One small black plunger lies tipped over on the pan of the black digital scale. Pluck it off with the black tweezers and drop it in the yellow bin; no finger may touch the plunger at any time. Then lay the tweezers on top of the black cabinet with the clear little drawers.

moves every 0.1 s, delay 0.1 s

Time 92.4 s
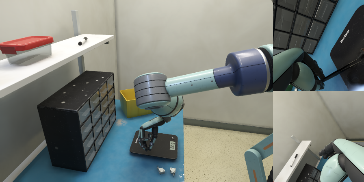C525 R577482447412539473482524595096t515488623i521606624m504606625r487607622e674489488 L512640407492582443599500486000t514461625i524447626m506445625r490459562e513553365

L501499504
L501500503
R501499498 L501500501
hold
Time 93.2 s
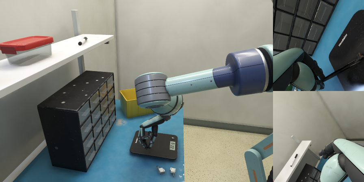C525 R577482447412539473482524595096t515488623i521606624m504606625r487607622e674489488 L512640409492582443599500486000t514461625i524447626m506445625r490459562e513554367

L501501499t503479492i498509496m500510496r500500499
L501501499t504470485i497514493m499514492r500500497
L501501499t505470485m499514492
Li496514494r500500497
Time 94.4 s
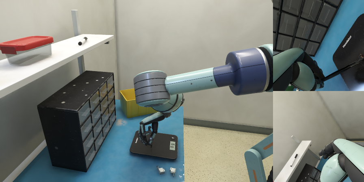C525 R577482447412539473482524595096t515488623i521606624m504606625r487607622e674489488 L512635409492582443599500486000t514458624i523448625m509446625r490457556e512552366

L501492499
L500496499t505471486m496515492r500500499
L500498499
hold
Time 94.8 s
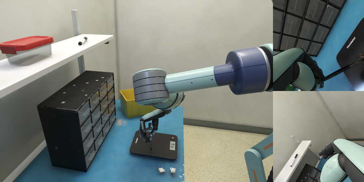C525 R577482447412539473482524595096t515488623i521606624m504606625r487607622e674489488 L512631409492582443599500486000t513458624i523447625m503446625r490457556e512550365

Lt507470485i497515493m503512493
hold
L501499499
L501495501500501500500t505470485i499516492
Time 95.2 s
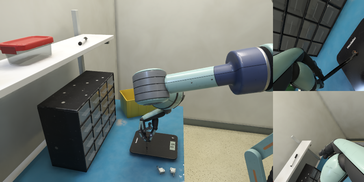C525 R577482447412539473482524595096t515488623i521606624m504606625r487607622e674489488 L512631409492582443599500486000t514458624i521446626m503448624r490457555e512550365

L501489505501502501500
L500481510501503501500e500491512
L500475515502505502500t504470485i494512494m502513492e500488515
L499468523503508503500
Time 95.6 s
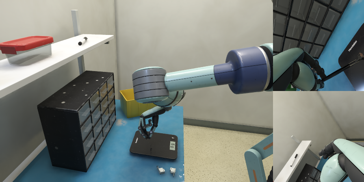C525 R576482447412539473482524595096t515488623i521606624m504606625r487607622e674489488 L512625413489582444598501483000t514459624i527449624m504446625r490457555e511546366

L498464530503511504500
L496463537504514505500
L495464543505516505500
L494467547505516505500e505483526
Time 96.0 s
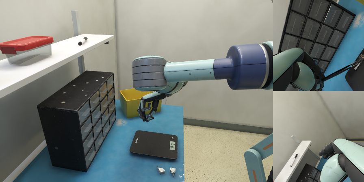C525 R577482447412539473482524595096t515488623i521606624m504606625r487607622e674489488 L510611428475584452593508466000t514458624i524448625m509446624r490457555e511539372

L492471549505515505500e507484529
L491476551504512504500
L490482552503509503500
L488488555502505502500t506470485i496513494m496515492
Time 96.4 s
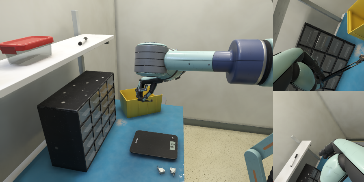C525 R577482447412539473482524595096t515488623i521606624m504606625r487607622e674489488 L505599451461585464584517448000t514458624i524448625m509446624r490457555e514534383

L488495556e523503547
L488503556e529508551
L488510554i497515493m502512493e535514553
L490521545
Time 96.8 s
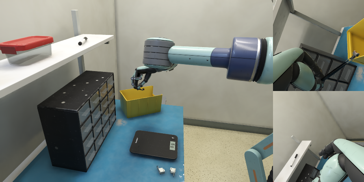C525 R577482447412539473482524595096t515488623i521606624m504606625r487607622e674489488 L499598476459584465582518446000t514459624i522446625m502448624r490457555e524535401

L492527536
L494532525
L496534516
L499532508501500500500
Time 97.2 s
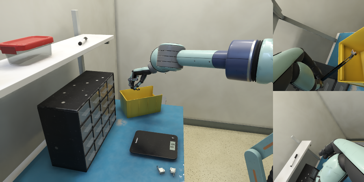C525 R577482447412539473482524595096t515488623i521606624m504606625r487607622e674489488 L496608490459584465582518446000t514458624i520446625m504448624r490457555e534542412

L501527501t505471485i500517492m502511494
L501520497500500500500
L501513496i497515493
L502506495t504470485i493509496m497516491
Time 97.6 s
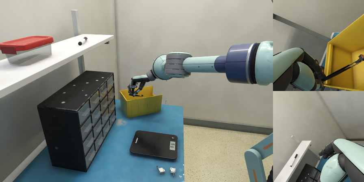C525 R577482447412539473482524595096t515488623i521606624m504606625r487607622e674489488 L495621494459584465583518446000t514458624i528450624m509445625r490457555e543552417

hold
L502498495
Lt507471486i496515494m503513493
hold
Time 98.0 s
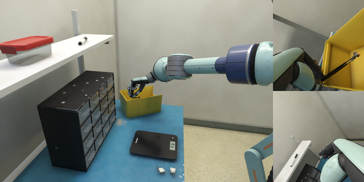C525 R577482447412539473482524595096t515488623i521606624m504606625r487607622e674489488 L495622494459584465582518446000t513458624i523446625m501447624r490457555e543552417

Li496517492
hold
hold
Lt504471486i503519492m504510495
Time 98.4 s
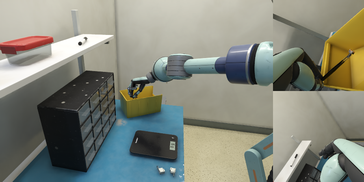C525 R577482447412539473482524595096t515488623i521606624m504606625r487607622e674489488 L495622494459584465582518446000t514458624i516445625m502449623r490457555e543552417

Lt503472486i504518492m504508495
Lt500480491i505514494m502505497
Lt497486494i501510496m499504498
Lt497489496i496503499m498505498
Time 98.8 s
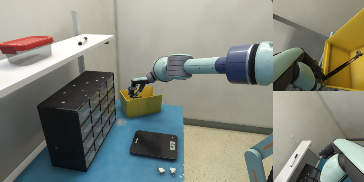C525 R577482447412539473482524595096t515488623i521606624m504606625r487607622e674489488 L495622494459584465582518446000t516458624i526448625m508445625r490457555e543552417

Lt499492497i498502499m499504498
Lt500494498i499502499m500503498
Lt500496499m500503499r500500502
Li500502500m500502499r500501503
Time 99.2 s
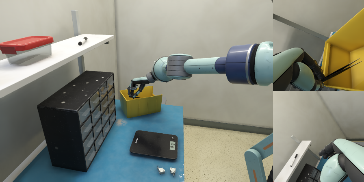C525 R577482447412539473482524595096t515488623i521606624m504606625r487607622e674489488 L495622494459584465582518446000t513459624i524447625m506444625r490457555e543552417

Lt501496499i500501500r500501503
Lt501497499r500501503
Lr500501503
Lr500501503
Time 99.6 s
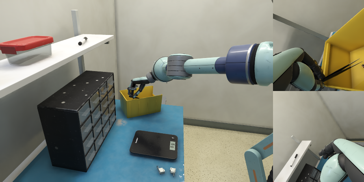C525 R577482447412539473482524595096t515488623i521606624m504606625r487607622e674489488 L495622494459584465582518446000t514460625i524446626m506445625r490458559e543552417

L502493495t500494498i499503499m500503499
L502487495t501493498r500500499
L501477495
L500467494r500499498e498485501
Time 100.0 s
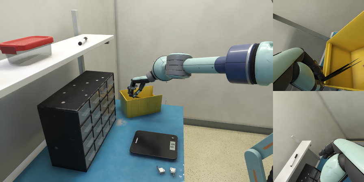C525 R577482447412539473482524595096t515488623i521606624m504606625r487607622e674489488 L495620493459584465582518446000t514460624i524446626m507445625r490459561e541551416

L497457489502500500500e488478496
L494449485503499500500e484475490
L490446480505498500500e481476483
L486447474507497501500e479478477
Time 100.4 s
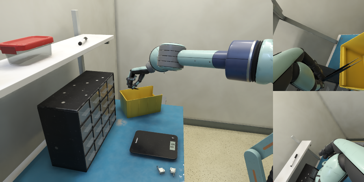C525 R577482447412539473482524595096t515488623i521606624m504606625r487607622e674490488 L493603490459585468582520447000t515460624i524446626m507445625r490458560e532539410

L482451468509497502500e477478471
L479455464510496502500
L475460460511496501500
L471465457512496501500
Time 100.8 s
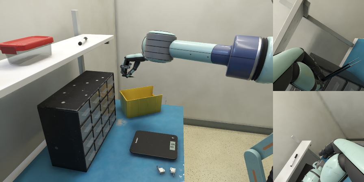C525 R577482447412539473481524595096t515488623i521606624m504606625r487607622e674490488 L484580477458588479584529455000t515460624i524446626m507445625r490458560e516526388

L468474455512495502500e485495461
L465480455513495503500e488498461
L464489457513495502500
L463496460512495502500
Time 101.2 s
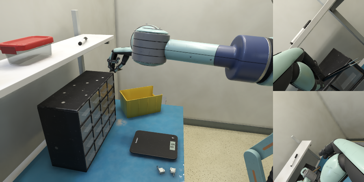C525 R577482447412539473481524595096t515488623i521606624m504606625r487607622e674490488 L471571461457590491586538466000t515460624i524446626m507445625r490458560e510524370

L465504468510496502500
L468510477508498501500
L474514485505499501500e500507500
L481515493
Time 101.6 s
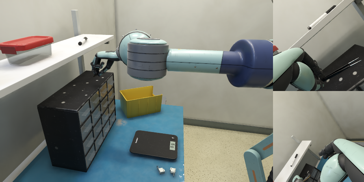C525 R577482447412539473482524595096t515488623i521606624m504606625r487607622e674490488 L454573447455589504587545477000t515460624i524446626m507445625r490458560e508528354

L487511497
L492509499
L496505499
hold
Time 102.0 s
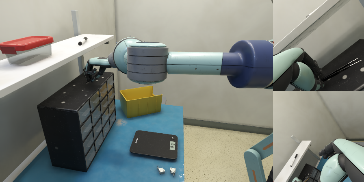C525 R577482447412539473482524595096t515488623i521606624m504606625r487607622e674490488 L448577446454589504586545478000t515460624i524446626m507445625r490458560e508530354

hold
hold
Lt500494498m499504498r500500499
hold
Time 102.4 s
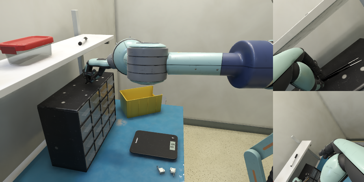C525 R577482447412539473482524595096t515488623i521606624m504606625r487607622e674490488 L448578446454589504586545478000t515460624i524446626m507445625r490458559e508530354

hold
L502498498
hold
hold
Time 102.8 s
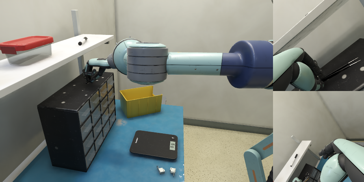C525 R577482447412539473482524595096t515488623i521606624m504606625r487607622e674490488 L448578446454589504586545478000t514460624i524446626m506445625r490458559e508530354

hold
L501500499
L501502499
L501504499
L501505498
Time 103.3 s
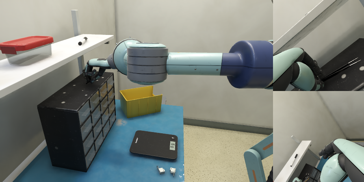C525 R577482447412539473482524595096t515488623i521606624m504606625r487607622e674490488 L448579446454589504586545478000t514460624i524446626m506445625r490458559e508530355

L501505498
L501505498
R501500499 L501498498
Lt500496499
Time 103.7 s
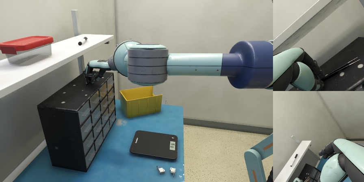C525 R577482447412539473482524595096t515488623i521606624m504606625r487607622e674490488 L449580446454589504586545478000t514459624i524446626m506445625r490458559e508531355

L500499499
hold
hold
hold
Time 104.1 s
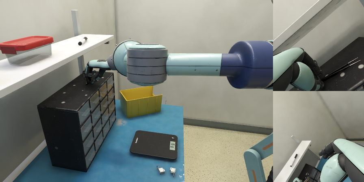C525 R577482448412539473482524595096t515488623i521606624m504606625r487607622e674490488 L448580446454589504586545478000t514460624i524446626m506445625r490458559e508531354

L499498499t500497499i500502499m500502499
L497497499t500499500i500501500m500501500
L497496500t500501500i500499500m500499500
L497496500i500499500
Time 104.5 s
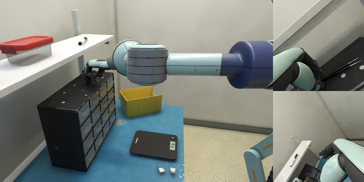C525 R577482448412539473482524595096t515488623i521606624m504606625r487607622e674490488 L447579447454589504586545478001t514461625i524446626m506445625r490458559e508530355

Lt500501500i500498500m500499500
L501497498t500499500i499500500m500501500
L503493498t500502500i500497500m500497500
L505488497t500506500i500494500m500494500r500501502
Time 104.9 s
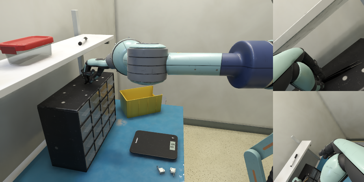C525 R577482448412539473482524595096t515488623i521606624m504606625r487607622e674490488 L447577447454589504586545478002t514462625i523444626m506444625r490458559e508530355

L513482495t501509500i500491500m500490500r500501504
L524478493t501511500i500490500m500489500r500501505
L538475491t501511500i500490500m500489500r500501504
L548477489m500493500r500501503e500493500
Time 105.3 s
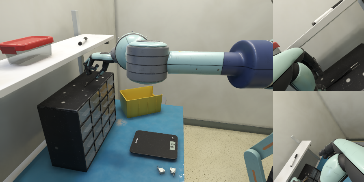C525 R577482448412539473482524595096t515488623i521606624m504606625r487607622e674490488 L456569445454589504586546478027t515474625i523432626m506431625r490460564e508528350

L551478487m500498500r500500502e501491502
L549480488
L537488490
L523487495
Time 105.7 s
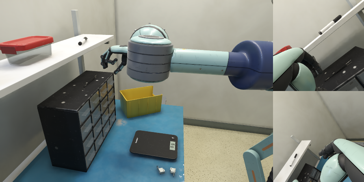C525 R577483447412539473482524595096t515488623i521606624m504606625r487607622e674491488 L474562441454589505586546478034t515478625i523429626m506428625r490460566e509525347

L511495497
L504498498
hold
hold
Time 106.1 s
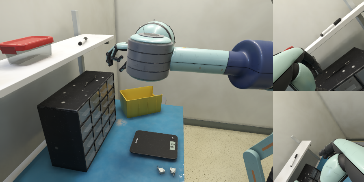C525 R577482448412539473482524595096t515488623i521606624m504606625r487607622e674491488 L478560440454589504586545478034t515478625i523429626m506428625r490460566e509524347

hold
hold
hold
hold
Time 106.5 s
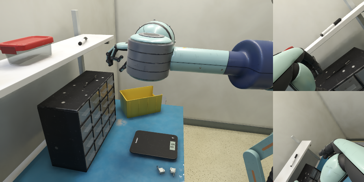C525 R577482447412539473482524595096t515488623i521606624m504606625r487607622e674491488 L478560440454589504586545478034t515478625i523429626m506428625r490460566e509524347

hold
hold
hold
hold
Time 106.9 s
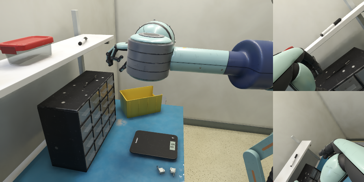C525 R577482448412539473482524595096t515488623i521606624m504606625r487607622e674491488 L478560440454589504586545478034t515478625i523429626m506428625r490460566e509524347

done
